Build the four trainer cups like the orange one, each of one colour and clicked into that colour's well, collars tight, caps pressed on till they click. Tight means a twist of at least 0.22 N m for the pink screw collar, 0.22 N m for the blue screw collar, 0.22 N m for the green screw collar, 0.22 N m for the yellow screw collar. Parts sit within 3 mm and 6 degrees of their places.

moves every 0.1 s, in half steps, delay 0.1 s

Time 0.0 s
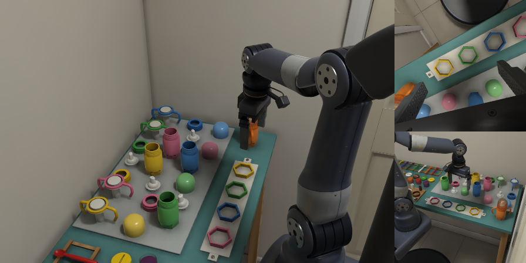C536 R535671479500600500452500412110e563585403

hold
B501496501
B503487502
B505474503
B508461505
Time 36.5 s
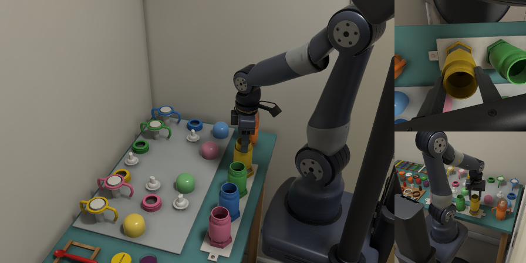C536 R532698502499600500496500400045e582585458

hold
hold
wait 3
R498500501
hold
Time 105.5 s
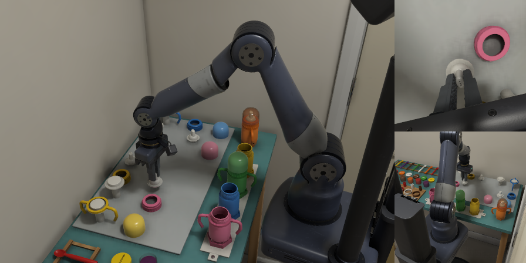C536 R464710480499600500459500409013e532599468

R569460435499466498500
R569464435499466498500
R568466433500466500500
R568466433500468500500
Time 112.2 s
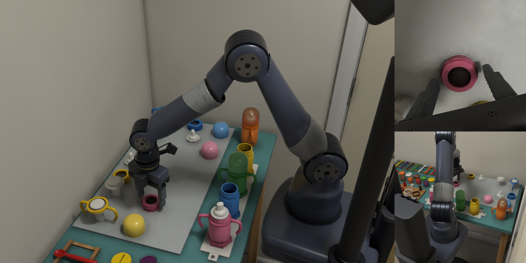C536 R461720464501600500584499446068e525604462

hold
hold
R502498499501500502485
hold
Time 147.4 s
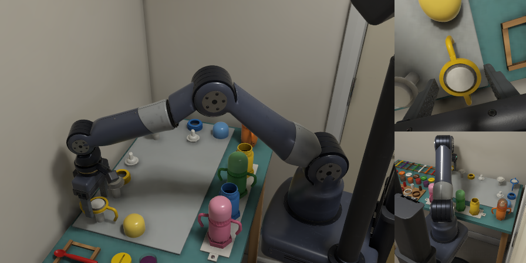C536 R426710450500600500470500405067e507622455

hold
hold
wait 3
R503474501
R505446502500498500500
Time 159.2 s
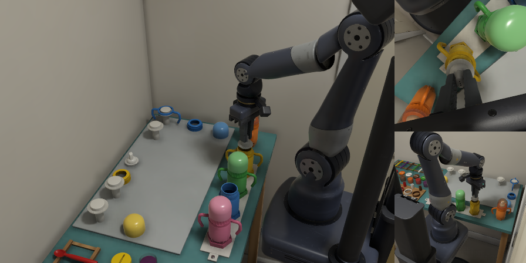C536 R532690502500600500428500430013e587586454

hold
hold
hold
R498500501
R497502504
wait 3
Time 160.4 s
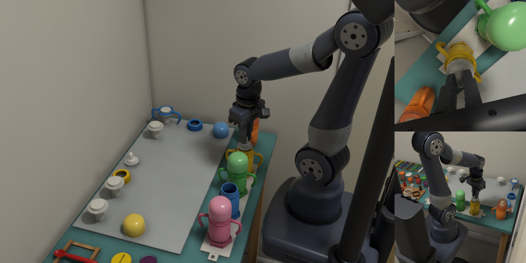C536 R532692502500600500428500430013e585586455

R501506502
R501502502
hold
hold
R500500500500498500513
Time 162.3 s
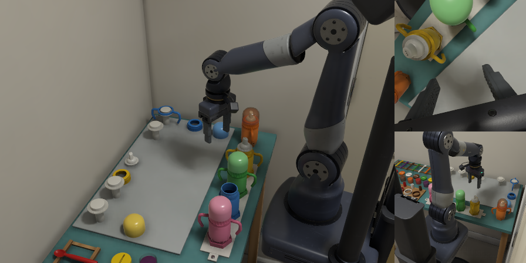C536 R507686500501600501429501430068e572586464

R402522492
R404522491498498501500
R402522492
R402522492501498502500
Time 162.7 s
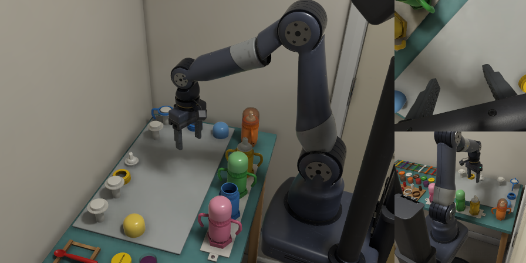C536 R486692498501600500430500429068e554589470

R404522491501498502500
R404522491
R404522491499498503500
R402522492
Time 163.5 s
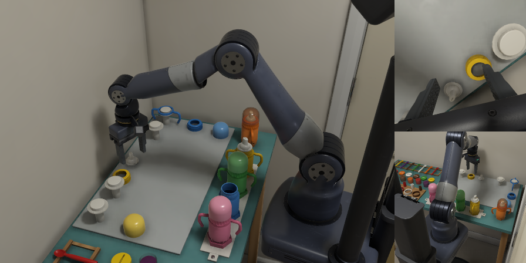C536 R441704494501600500432501427068e515614475

R471552498499498503500
R493544499
R500528500
R503512501
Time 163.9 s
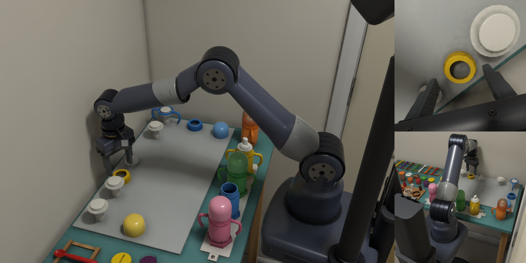C536 R434714493501600500432500426068e510619476

R503502501
hold
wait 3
R504496500
hold
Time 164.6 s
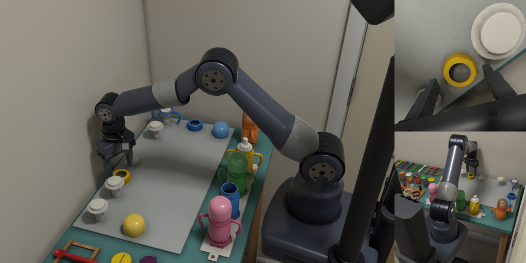C536 R434715493500600500432500426068e510619476

hold
hold
R503522501
R504542500
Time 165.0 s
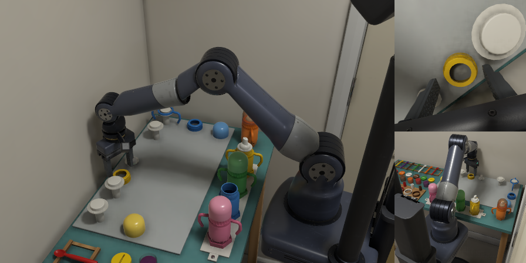C536 R435715493500600500432500426068e510619476

R503536501
R502518499
hold
R503500501
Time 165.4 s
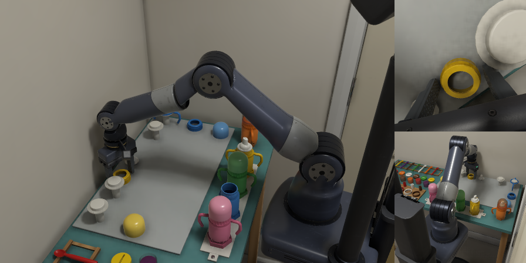C536 R435722493500600500432500426068e508622476

R501498502500500500485
hold
hold
hold
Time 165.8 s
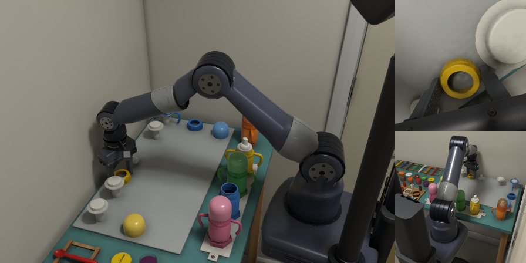C536 R435722493500600500432500426057e508622476

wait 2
R512476500
R524454503500498500500
R553442505501486502500
R580448509500472500500
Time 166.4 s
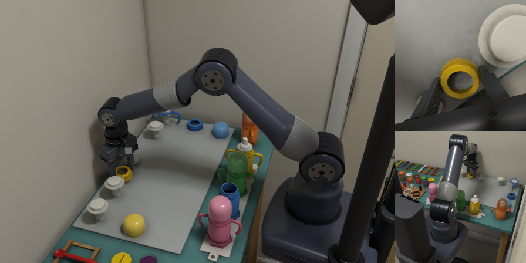C536 R438716493500600500434500425057e514615476

R599452510500466500500
R602460510500466500500
R603462509501466497500
R603464509501466497500
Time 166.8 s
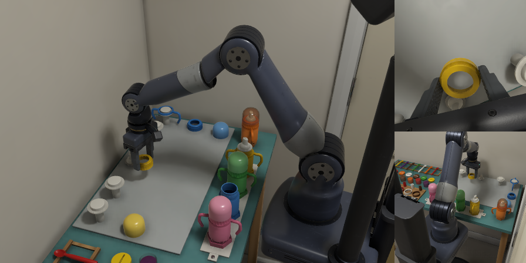C536 R456707495499600500452499412057e527604475

R602464510500466500500
R602464510500466500500
R602464510501466497500
R602464510501464497500
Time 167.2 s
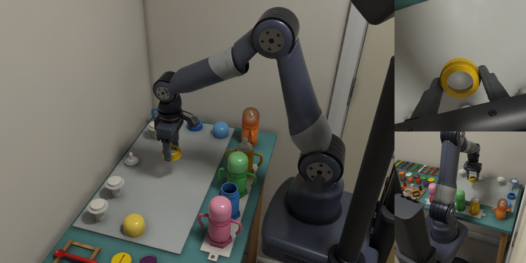C536 R478700497499600500476500403057e545593473

R602464510500466500500
R602464510500466500500
R602464510501466497500
R601464509501466497500
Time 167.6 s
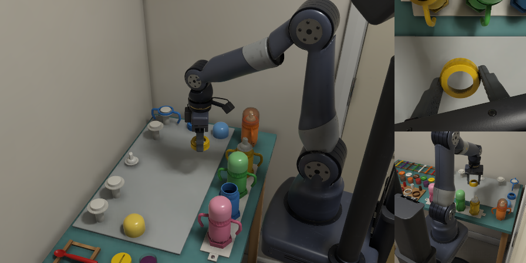C536 R500692499499600500502500400057e565587467

R599464510500466500500
R600468511500466500500
R587482509501470497500
R568498508501476497500
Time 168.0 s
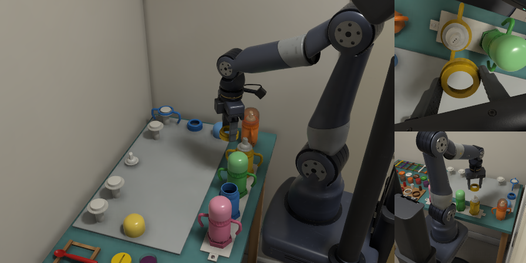C536 R522684501499600500528500404057e584585457

R542510506501482497500
R518516504502490499500
R505514502500496500500
hold
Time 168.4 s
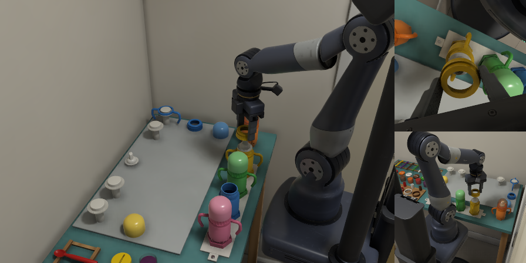C536 R532685502500600500541500409057e589586452

hold
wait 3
R498500501
hold
hold
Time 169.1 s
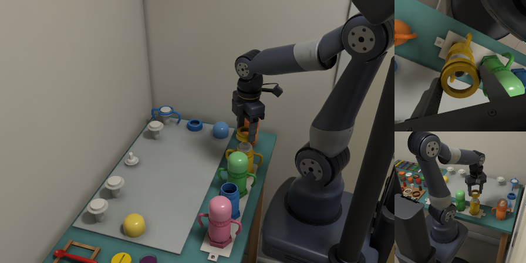C536 R532686502500600500541500409057e588586452

hold
R501522502500500500508
R501544502
R500550500
R502544499
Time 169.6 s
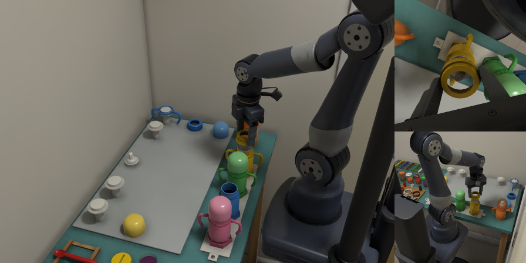C536 R532691502500600500541500409057e586586455

R503532501
R501520502
R500510500
R500506500500506500500
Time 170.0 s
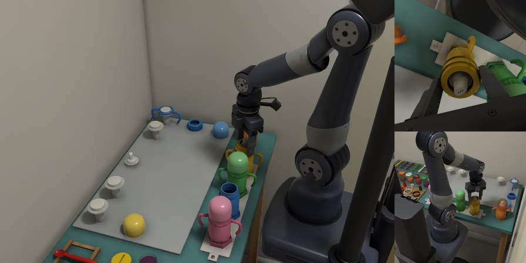C536 R532699502500600500541500409057e581585459

R500502500500544500500
R500502500500584500500
R500502500500604500500
R500502500500608500500
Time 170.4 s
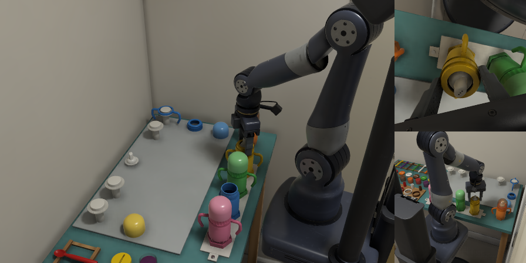C536 R532699502500600500511500401057e581585459

R500502500500608500500
R500502500500608500500
R500502500498608501500
R500502500498610501500
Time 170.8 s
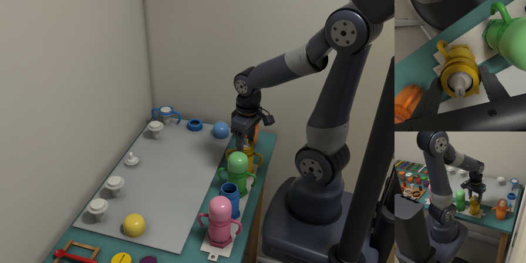C536 R532699502500600500437500423057e581585459

R500502500500608500500
R498502501500608500500
R498502501498608501500
R498502501498608501500
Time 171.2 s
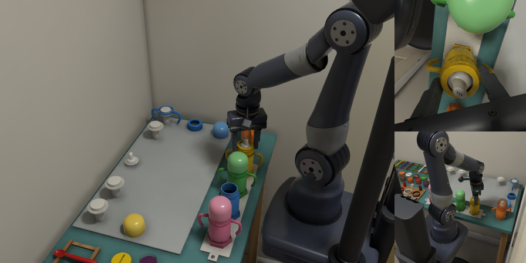C536 R532699502501600500400501493057e581585459

R498502501500610500500
R498502501501610502500
R499502503501608502500
R499502503500608500500
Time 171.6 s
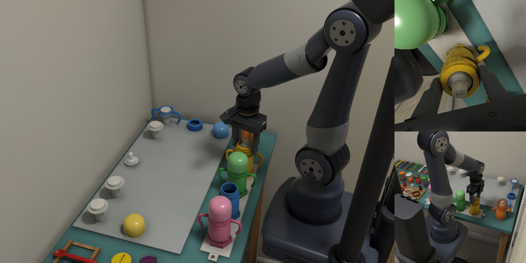C536 R532699502500600500425500566057e581585459

R501502502500608500500
R501502502501610502500
R501502502501610502500
R501502502500600500500
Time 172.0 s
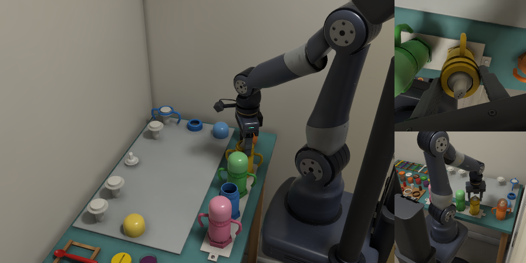C536 R532699502500600500496500600057e581585459

R501502502500564500500
R501502502500524500500
hold
hold
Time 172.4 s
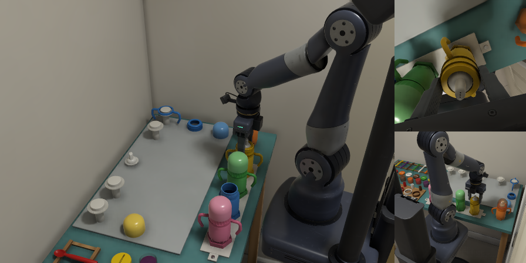C536 R532700502500600500543500590057e581585459

R501500502
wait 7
R501500502500500500510
R501500502500500500508
hold
hold
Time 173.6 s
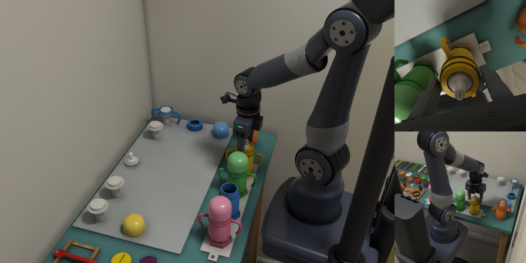C536 R532700502500600500543500590065e581585459

R500500500500490500500
R500500500500450500500
R500500500500412500500
R500500500500394500500
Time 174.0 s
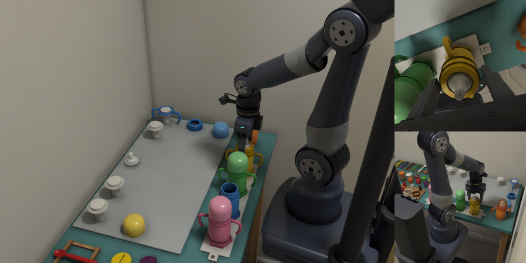C536 R532700502500600500528500596065e580585459

R500500500500390500500
R500500500500392500500
R500500500500392500500
R500500500500390500500
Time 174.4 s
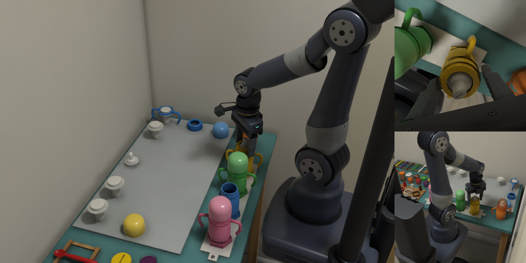C536 R532700502500600500450500587065e580585459

R501500502500390500500
R501500502500392500500
R500500500500392500500
R500500500500392500500
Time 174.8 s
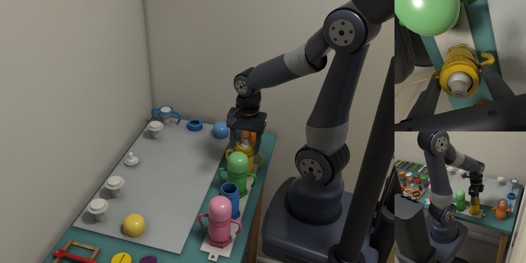C536 R532700502500600500402500522065e580585459

R500500500500390500500
R500500500500390500500
R500500500500392500500
R501500502500390500500
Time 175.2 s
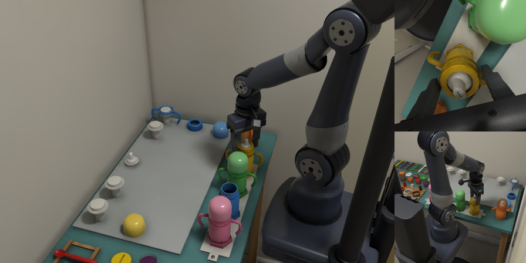C536 R532700502500600500417500444065e580585459

R501500502501390502500
R500500500501390502500
R500500500502390499500
R500500500502392499500
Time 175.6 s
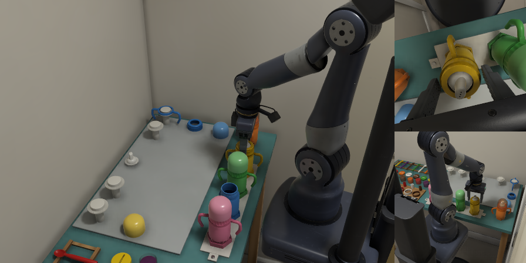C536 R532700502499600500486500401065e580585459

R501498502500390500500
R501498502500390500500
R500500500500390500500
R500500500500390500500
